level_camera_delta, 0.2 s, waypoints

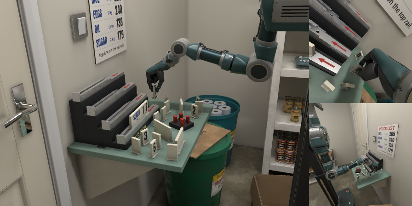R -17 445 1273, -7 100 3, -94 -8 34, 0, tips 15 35 123, 17 54 125, 7 43 69, -10 40 62, -21 40 56. Base. Camera 1331, -1 37 93, 100 4 0

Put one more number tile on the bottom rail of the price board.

R509492449500501501500t501511496i502489496m500500497r500500497l500500498 B500500500
